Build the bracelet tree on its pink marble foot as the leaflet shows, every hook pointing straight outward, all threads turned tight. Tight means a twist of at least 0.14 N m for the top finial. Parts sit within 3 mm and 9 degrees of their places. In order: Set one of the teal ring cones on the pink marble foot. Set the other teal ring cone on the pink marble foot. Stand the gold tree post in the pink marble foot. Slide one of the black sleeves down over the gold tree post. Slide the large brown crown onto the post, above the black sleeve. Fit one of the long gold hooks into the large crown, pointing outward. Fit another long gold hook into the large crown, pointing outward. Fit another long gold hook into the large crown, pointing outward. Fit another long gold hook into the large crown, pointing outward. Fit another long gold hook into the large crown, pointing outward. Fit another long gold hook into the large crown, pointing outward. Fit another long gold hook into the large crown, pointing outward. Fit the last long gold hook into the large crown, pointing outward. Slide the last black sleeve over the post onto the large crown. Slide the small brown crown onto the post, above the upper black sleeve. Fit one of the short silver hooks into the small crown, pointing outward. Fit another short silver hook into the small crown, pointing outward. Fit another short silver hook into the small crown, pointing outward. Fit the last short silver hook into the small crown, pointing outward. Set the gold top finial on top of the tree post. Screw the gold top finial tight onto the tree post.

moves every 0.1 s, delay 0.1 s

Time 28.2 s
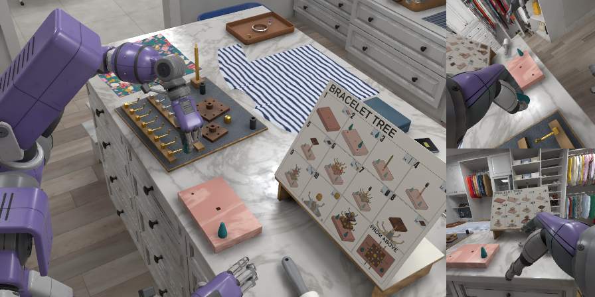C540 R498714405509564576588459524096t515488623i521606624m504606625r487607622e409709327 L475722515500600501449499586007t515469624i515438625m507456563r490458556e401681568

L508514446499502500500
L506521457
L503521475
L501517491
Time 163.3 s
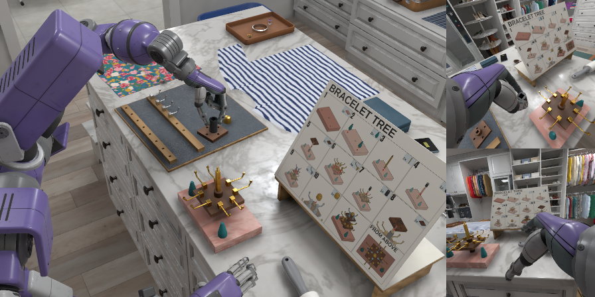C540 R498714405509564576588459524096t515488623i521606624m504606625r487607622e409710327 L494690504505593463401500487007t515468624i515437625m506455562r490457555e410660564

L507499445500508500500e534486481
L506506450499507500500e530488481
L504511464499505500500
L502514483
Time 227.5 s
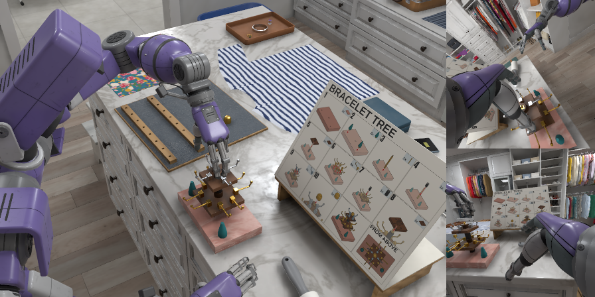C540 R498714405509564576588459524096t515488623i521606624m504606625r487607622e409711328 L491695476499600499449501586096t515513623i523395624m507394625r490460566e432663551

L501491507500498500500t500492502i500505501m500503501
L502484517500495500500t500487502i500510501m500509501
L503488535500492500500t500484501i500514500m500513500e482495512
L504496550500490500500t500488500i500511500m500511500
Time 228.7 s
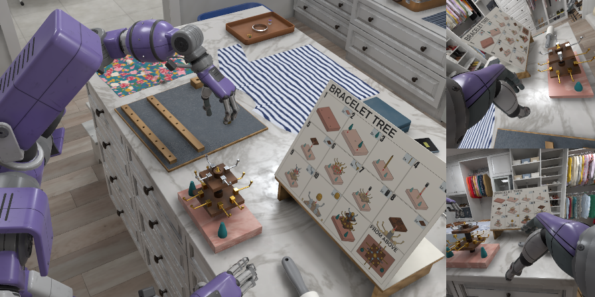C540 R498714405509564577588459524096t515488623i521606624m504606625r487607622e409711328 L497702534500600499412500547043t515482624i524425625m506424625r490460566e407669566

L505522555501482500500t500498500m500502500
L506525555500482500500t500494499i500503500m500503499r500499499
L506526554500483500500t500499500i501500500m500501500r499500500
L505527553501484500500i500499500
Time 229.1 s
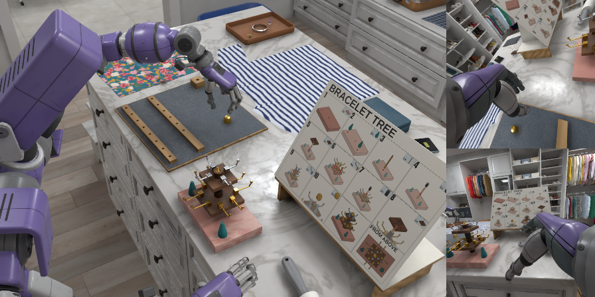C540 R498714405509564576588459524096t515488623i521606624m504606625r487607622e409711328 L500713558500600498403500522035t515478624i524428625m506427625r490460565e403673568

L505529552501484500500r500500501e503505500
L506531549501486500500m500499500e506505498
L506533542501488499500t500501500e510508498
L505535534501490500500
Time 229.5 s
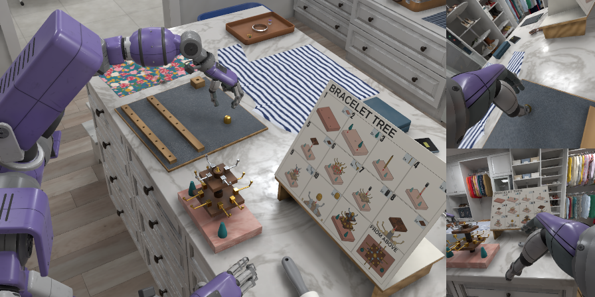C540 R498714405509564576588459524096t515488623i521606624m504606625r487607622e409711328 L502726580500600499400500501039t515480624i523426625m506426625r490460566e406676567

L503529521501493500500
L502519507501496499500
L501510500
hold
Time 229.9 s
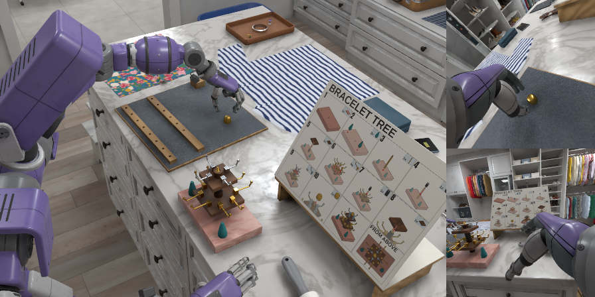C540 R498714405509564576588459524096t515488623i521606624m504606625r487607622e410711327 L503736585500600500400500494040t515480624i523426625m506426625r490460566e408679566

hold
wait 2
L500504498
L501509496
L501513495
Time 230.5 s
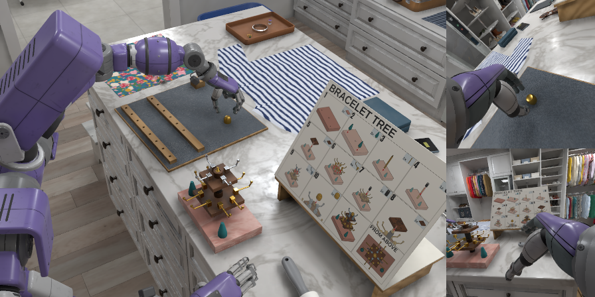C540 R498714405509564576588459524096t515488623i521606624m504606625r487607622e410711327 L503737585500600500400500494040t515480624i523426625m506426625r490460566e408680566

L501514494
L501512495
L500509496
hold
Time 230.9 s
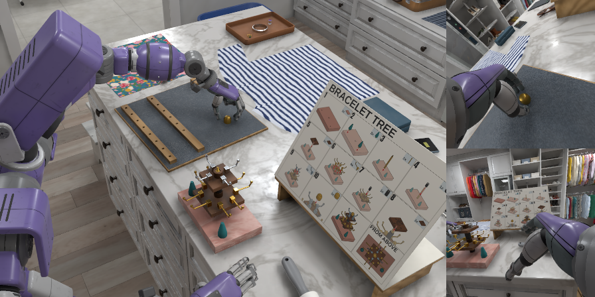C540 R498714405509564576588459524096t515488623i521606624m504606625r487607622e410711327 L504742582500600500400500494040t515480624i523426625m506426625r490460566e408681566

L500501500
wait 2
Lt500497500i500502500m500503500
Lt500495500i500505500m500505500
Lt500495500
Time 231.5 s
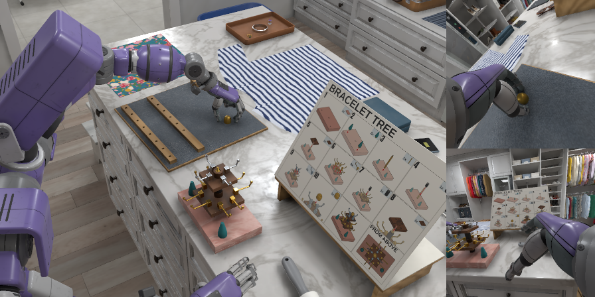C540 R498714405509564576588459524096t515488623i521606624m504606625r487607622e410711327 L504743582500600500400500494037t515479624i523427625m506427625r490460566e408681566

Lt500496500i500505500m500505500
Lt500496500i500505500m500505500
Lt500496500i500505500m500505500
Lt500496500i500505500m500505500
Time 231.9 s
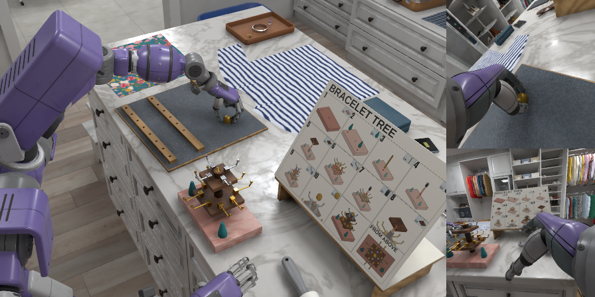C540 R498714405509564576588459524096t515488623i521606624m504606625r487607622e410711327 L504743582500600500400500494024t515473624i523434625m506434625r490460566e408681566

Lt500496500i500505500m500505500
Lt500501500i500503500m499500500
Lt501492498i500502499m500503499r500500499
Lt501484495i499505498m500506497r500500497
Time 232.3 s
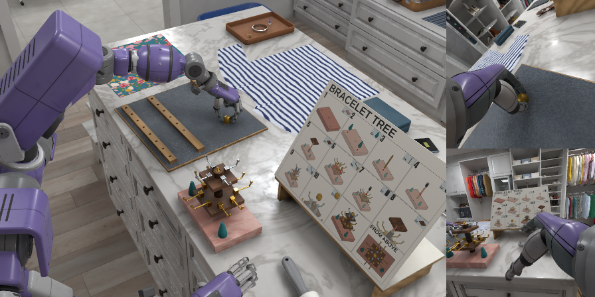C540 R498714405509564576588459524096t515488623i521606624m504606625r487607622e410711327 L504743582500600500400500494021t515473625i524438626m506437626r490460566e408681566

hold
L500498499500499500500i499507498m500507497r500500497
L500489497500497500500t501487497r500500497
L500477492500493500500m499508497
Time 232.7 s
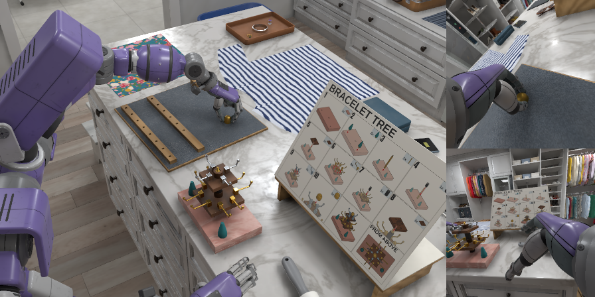C540 R498714405509564576588459524096t515488623i521606624m504606625r487607622e410711327 L503742582500600500400500493018t515470624i524437625m506437625r490460562e408681566

L499466479500486500500t501486496r500500497
L498461465500479501500t501485496i498508498m500509497
L497461455500473501500t502483494i498509497r500499497e499483500
L497465451500469500500t502481494i498510497m500509496e511483496
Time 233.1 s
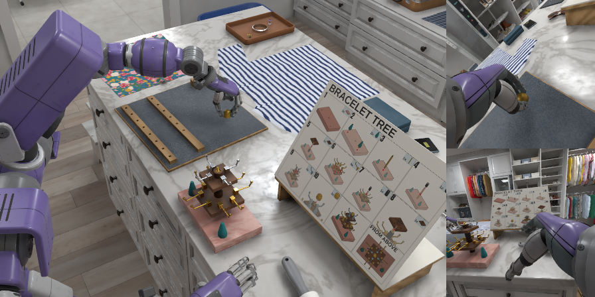C540 R498714405509564577588459524096t515488623i521606624m504606625r487607622e410711328 L503728571499600500405499469017t515470624i524438625m506438625r490459559e405675567

L498468448500467500500r500499498e522484492
L498470447500465500500t502482494r500499498e532484487
L497472446500464501500e542482480
L497474447500465501500
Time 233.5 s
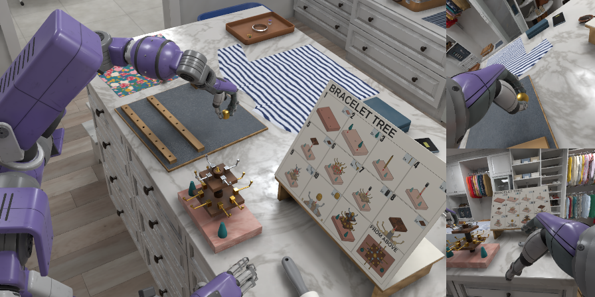C540 R498714405509564576588459524096t515488623i521606624m504606625r487607622e409711328 L501714549501600500432501427017t515469624i524438625m506438625r490458556e417667562

L497477447500465501500
Re501500500 L497479447499465502500e547474460
L497480445499465502500e542462452
L497480444500465501500e536458445
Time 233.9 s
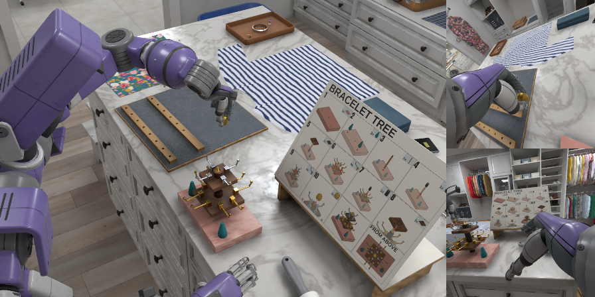C540 R498714405508564576588459524096t515488623i521606624m504606625r487607622e409711328 L500704526500600500478500403017t515469624i524438625m506438625r490458556e436656545

L497480443500465501500e531460439
L496481441500465501500e525464435
L496485441499468501500e518470434
L496490440499471501500e514478433
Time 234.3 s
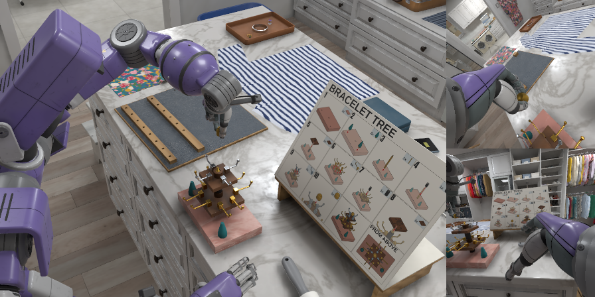C540 R498714405509564576588459524096t515488623i521606624m504606625r487607622e409710328 L498696502500600500529500404017t515469624i524438625m506438625r490458556e447640518

L497498445499475500500e511490442
L497506454500480500500e510501455
L499512473500488500500e508507475
L500514490499495500500e505507493
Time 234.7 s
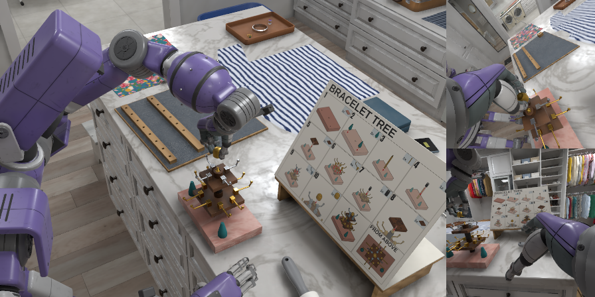C540 R498714405509564576588459524096t515488623i521606624m504606625r487607622e409710327 L496696480500600501560501420017t515469624i524438625m506438625r490458556e451639498

L500509499e502504500
hold
hold
hold
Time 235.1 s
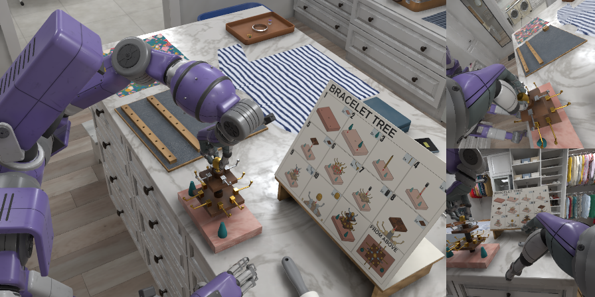C540 R498714405509564576588459524096t515488623i521606624m504606625r487607622e410711327 L496699479500600500562500421017t515469624i524438625m506438625r490458556e451640498

hold
L500501500
L500502499502500500500
L500502498503500500500
